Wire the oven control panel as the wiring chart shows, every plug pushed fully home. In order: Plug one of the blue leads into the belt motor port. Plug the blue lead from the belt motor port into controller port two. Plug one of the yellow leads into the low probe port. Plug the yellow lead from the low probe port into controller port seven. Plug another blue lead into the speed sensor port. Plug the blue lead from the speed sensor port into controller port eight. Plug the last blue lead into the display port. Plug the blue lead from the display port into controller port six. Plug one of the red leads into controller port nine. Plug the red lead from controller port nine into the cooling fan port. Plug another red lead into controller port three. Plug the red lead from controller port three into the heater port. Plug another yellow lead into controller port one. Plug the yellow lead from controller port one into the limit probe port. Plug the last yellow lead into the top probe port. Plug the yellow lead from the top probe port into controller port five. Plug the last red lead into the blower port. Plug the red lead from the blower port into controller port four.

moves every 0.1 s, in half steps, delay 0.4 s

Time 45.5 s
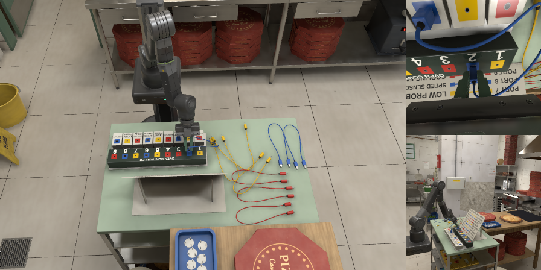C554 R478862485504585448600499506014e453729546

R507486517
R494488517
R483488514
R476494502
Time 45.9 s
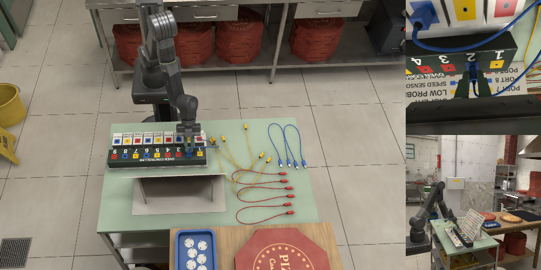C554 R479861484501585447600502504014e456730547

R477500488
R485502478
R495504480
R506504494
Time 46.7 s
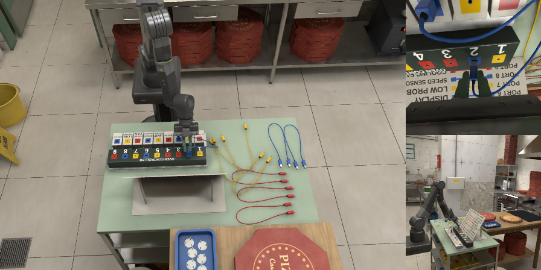C554 R478859483504584446600499506014e451728547

hold
hold
hold
hold
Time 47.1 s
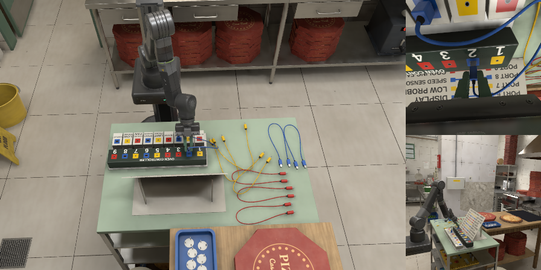C554 R478860483503583445600500505014e453729547

R500498504
R500496504
R500496504493500499500
R498498505481500499500
R498500505474500499500
R499500507473498497500
R501498506473498497500
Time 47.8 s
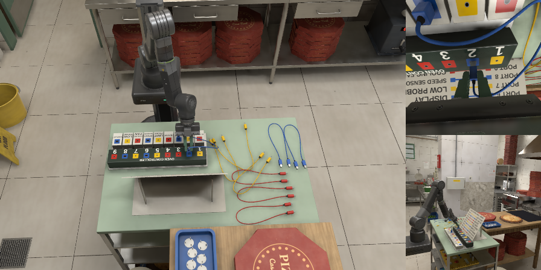C554 R478859484503583445600500505014e453729548

R499500507471500498500
R501498506472500500500
R500498504482500501500
hold
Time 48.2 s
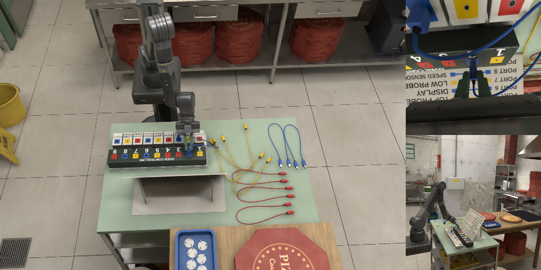C554 R478859485504572430600500505014e453730545

hold
hold
R499484503
R499466503
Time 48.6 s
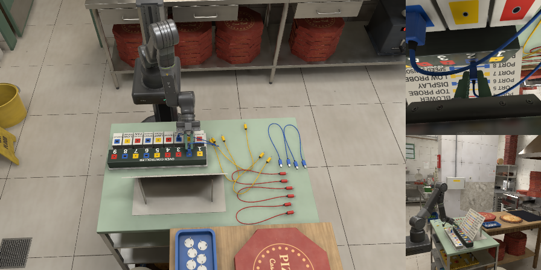C554 R479859485504560420600501505014e457735540

R499448503
R498436501
R498430501
R499432503
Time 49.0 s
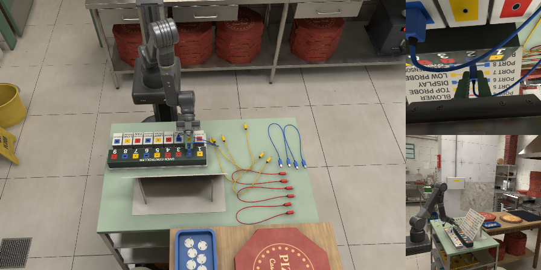C554 R479857485503560420600501505014e457734541

R499448503
R498466501
hold
R500494500
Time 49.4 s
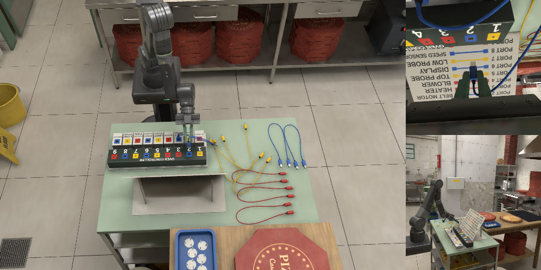C554 R479844485504560420600501505014e452725553

hold
R498498501
R498504504
R495534516
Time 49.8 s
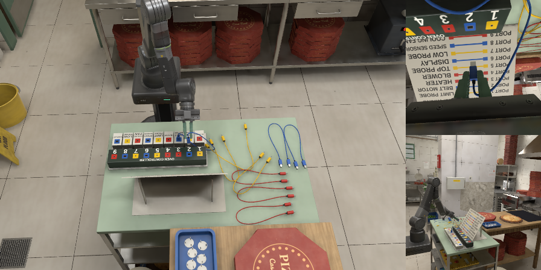C554 R479838485503560420600501505014e449721561

R495566528
R497576523
R499566510
R499548503
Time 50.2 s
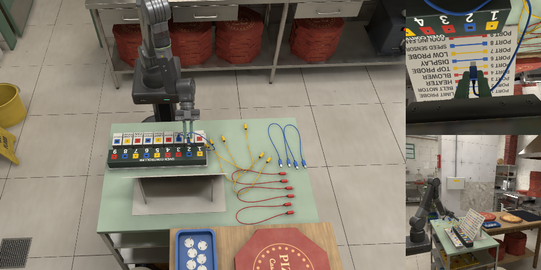C554 R479839486503560420600501505014e449721561

R498532501
R499520503
R500512500
R500506491
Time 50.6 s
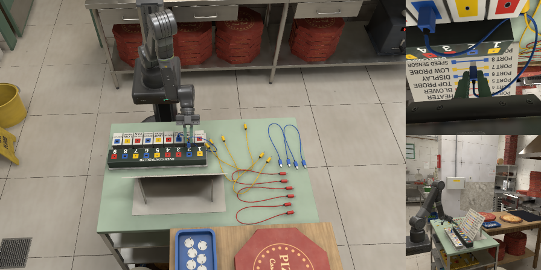C554 R478854489503560420600501505014e455729548

R498502480
R499500478
R500500479
R501498486
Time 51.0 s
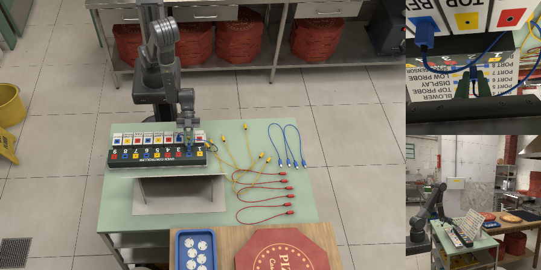C554 R479858489503560420600501505014e458733542

R501498493
R498498501
R498498508
R498498513
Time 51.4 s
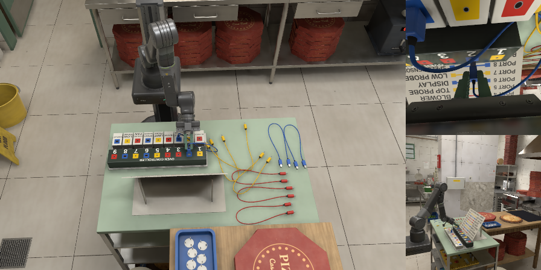C554 R479859484503560420600501505014e457734540

R499498510
hold
hold
hold
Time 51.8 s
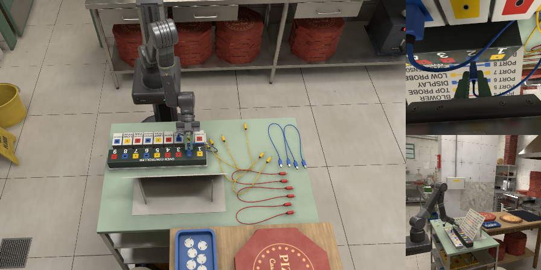C554 R479858484503560420600501505014e457734540

R499498503494500501500
hold
R499500503496500500500
R499498503
hold
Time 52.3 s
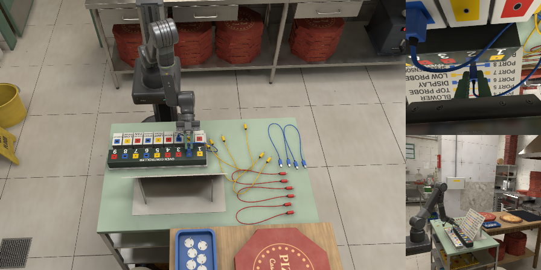C554 R479858485503560420600501505014e457734541

hold
hold
R498500501
R498502501
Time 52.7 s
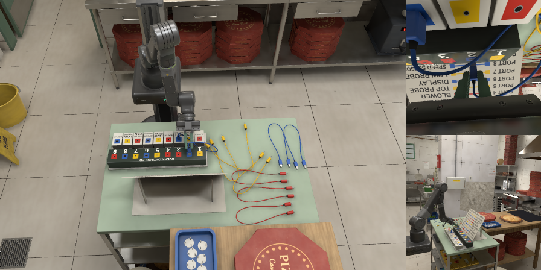C554 R479858485503557418600502505014e458736540

R498504501
hold
R500502500
R500504500
R499504503501500502500
R499504503
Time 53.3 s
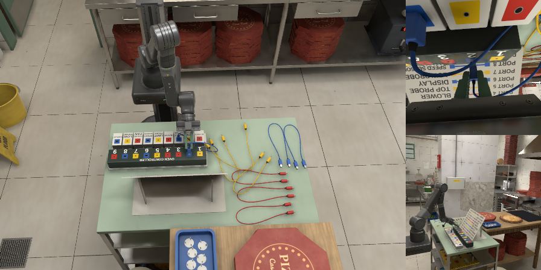C554 R479859485503557418600502505014e458736539

hold
R499506503
hold
hold
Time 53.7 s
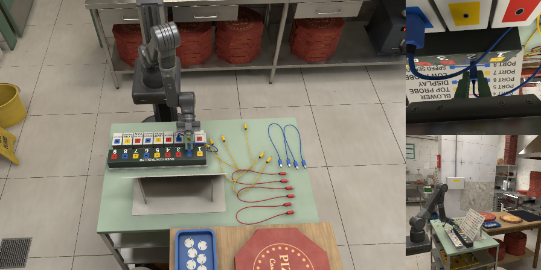C554 R479860485503557418600502505014e459737538

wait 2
R501504502
R500506500
hold
R497504499
hold
R497506502
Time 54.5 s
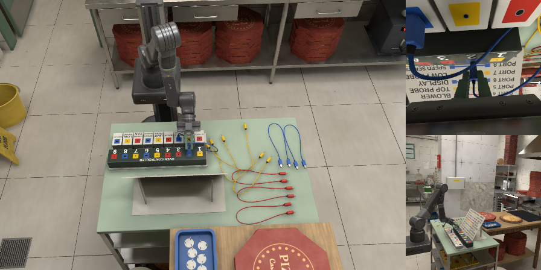C554 R479860485502557418600503505014e459737538

hold
hold
R498504504
R498506505
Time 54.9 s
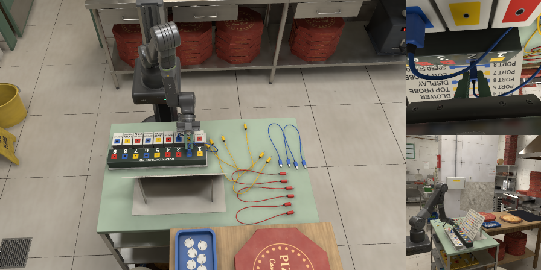C554 R479860485503557418600502505014e459737538

hold
R500506504
R502506503
R504506502
hold
R502504499
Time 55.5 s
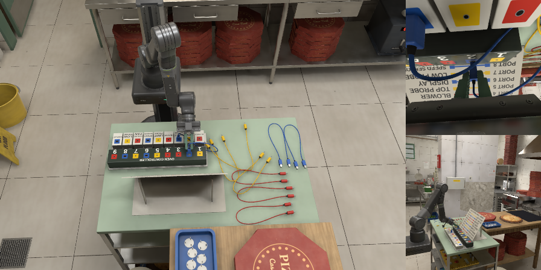C554 R479860485503556417600502505014e459737538

R503506498
R502506496
R502504495
R501506493
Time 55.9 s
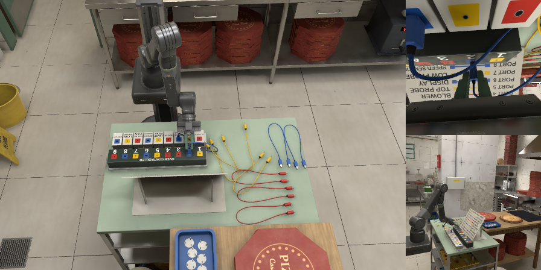C554 R479860485502556417600503504014e460737538

R501506493501500497500
R500504491
R497504490
hold
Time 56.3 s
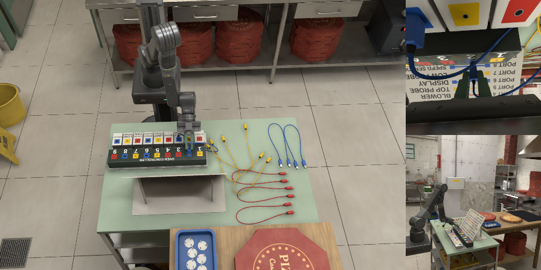C554 R479860485502557418600503505014e459737539

R495506496
R493506499
R494504501
R492504502
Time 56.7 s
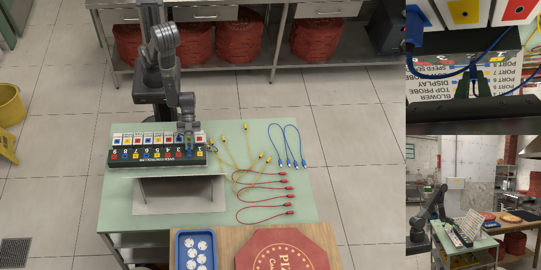C554 R479859485503557418600502505014e458736539

R493504504502500503500
R495504507
R498504508
R499504510
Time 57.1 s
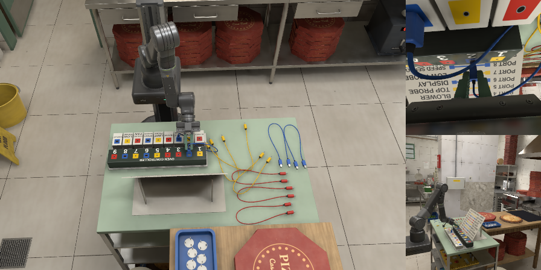C554 R479859485503557418600501505014e458737538

R498506505
R498506501
hold
hold
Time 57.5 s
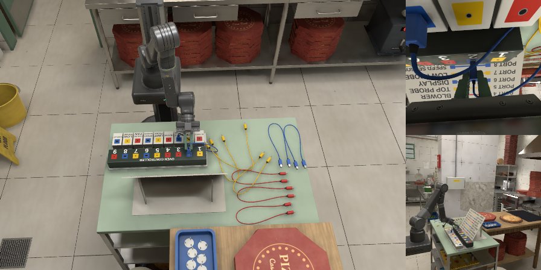C554 R478860485503557418600503505014e458737538

hold
hold
hold
hold
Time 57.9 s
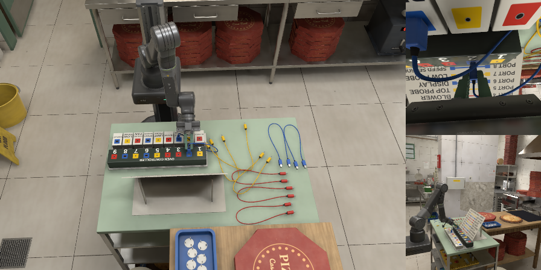C554 R478860486503558418600503505014e458737538

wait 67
R496502498504500500500
R496502498512500498500
R498502497520500498500
R498502497522500499500
R499502498520500498500
R499502498515500498500
R500504500510500501500
R499508503
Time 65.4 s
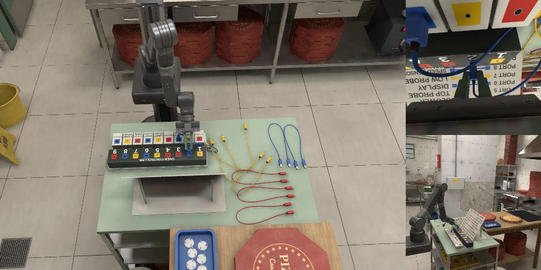C554 R478860485504565424600501506014e455733542

R499512503
R499514503502500499500
R499516503
R499520503
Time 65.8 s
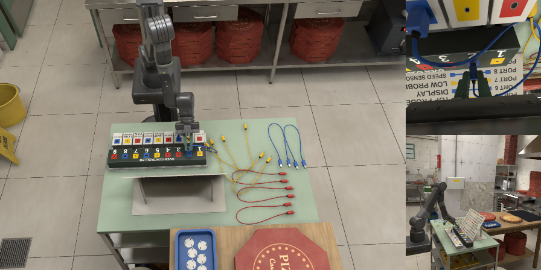C554 R478860484504572431600500506014e453731543

R499522503
R500500500500500500500
R498500501503500501500
hold
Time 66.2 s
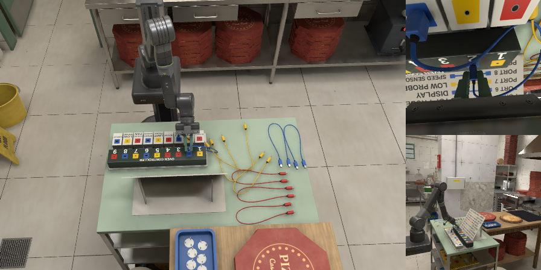C554 R478862484504572430600499505014e454733542

hold
hold
hold
hold
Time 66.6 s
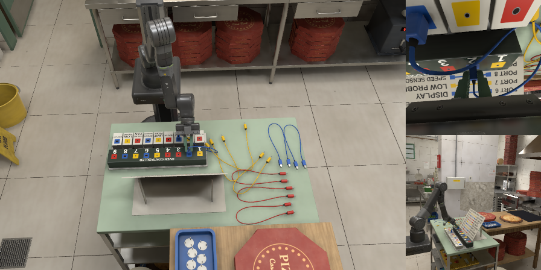C554 R478862484504572430600500505014e454733541

R499502503502500499500
R499506503
R499510503
R499514503
R499518503
R499522503
R498526501
R498530501
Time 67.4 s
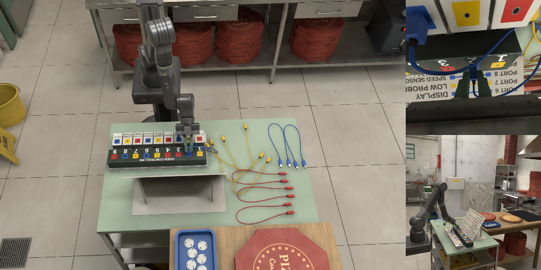C554 R478862484504571430600499506014e454733541

R501500497500500500500
hold
hold
hold
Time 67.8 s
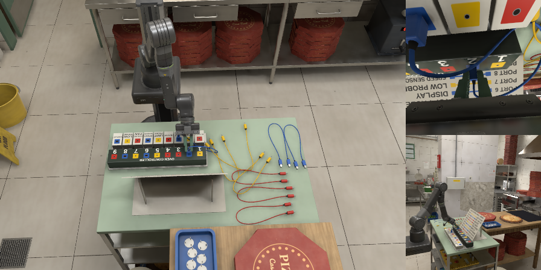C554 R478863484505570429600499506014e454734540

hold
hold
R499498498499500498511
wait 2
R500500500498500501500
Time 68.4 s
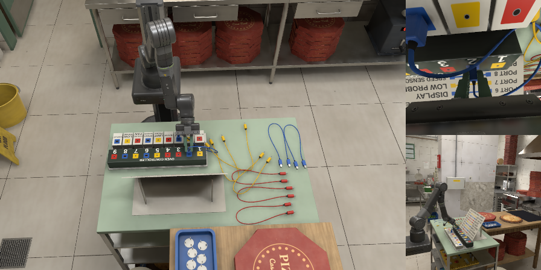C554 R478863484504571429600499505014e454734541

R499498503
R499482514
R497464527
R497444539
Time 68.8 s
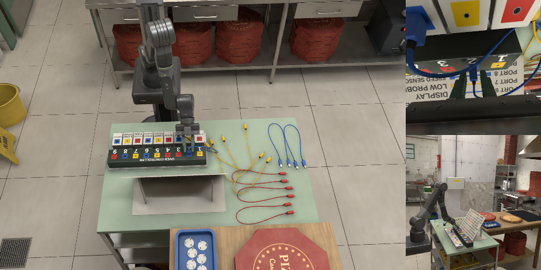C554 R478863484505570429600499505025e454734540

R495432544
R496418541
R496410534
R497408527
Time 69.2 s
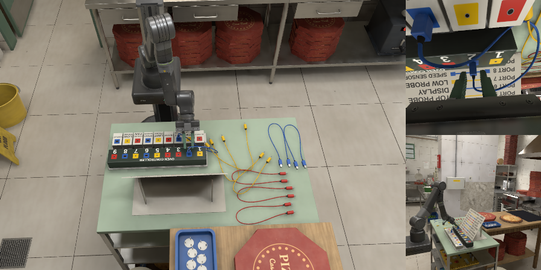C554 R478858488504570429600499506025e454731544

R497410520
R499422510
R498440504
R498466501
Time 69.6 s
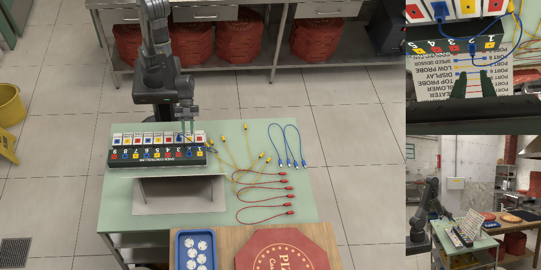C554 R478840496504570429600499506025e448719565

hold
hold
hold
hold
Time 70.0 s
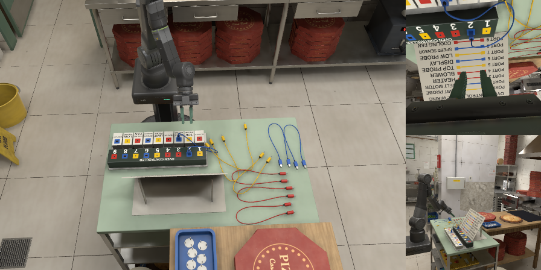C554 R478825498505570429600499506025e442713583

hold
R499476498496506493500
R499450498491514489500
R499430498490522483500
R504424500492528477500
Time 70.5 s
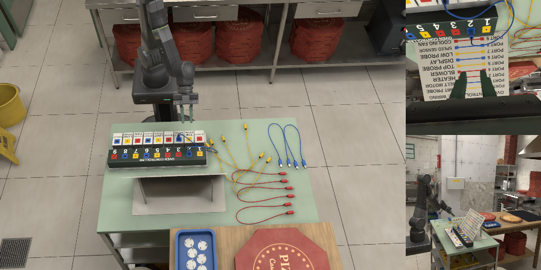C554 R478825498504570429600499506025e442712584

R514416504495532471500
R526412510499532466500
R550420524510530465500
R576438537521526468500
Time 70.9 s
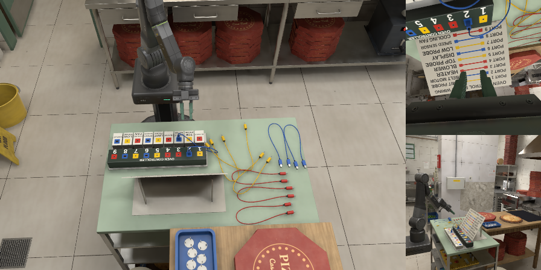C554 R478816497503566425600492496025e439711591

R598476548536520475500
R608516556549514481500
R608552556560510492500
R599576554564508500500
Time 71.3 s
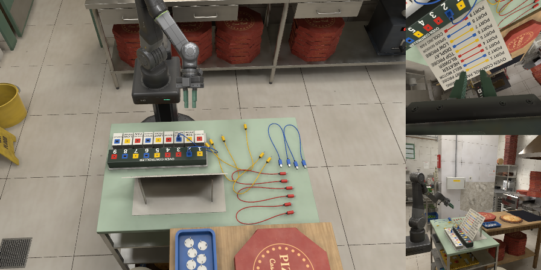C554 R484798500501566425591469474025e433710600

R592592549569502505500
R581600546572496505500
R571606540574490504500
R567608538574484504500
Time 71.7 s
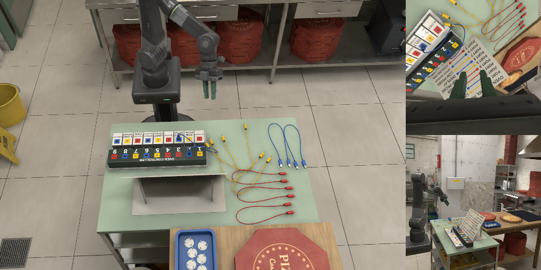C554 R506799511504587450582469452025e441711596

R563608534572478498500
R559608531571474492500
R551604526567470488500
R545598523559468483500
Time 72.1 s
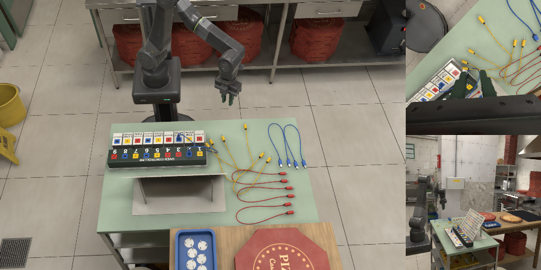C554 R525819521501600500584499445025e465719580

R539590520550468479500
R531584515545470477500
R526576513537474477500
R520566512529478479500
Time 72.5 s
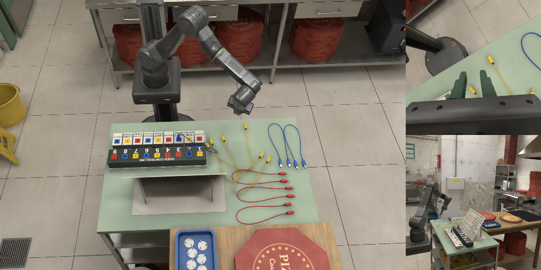C554 R539842528500587549593518468025e487739558

R512554509522484485500
R507546505515490489500
R502526503
R499508503
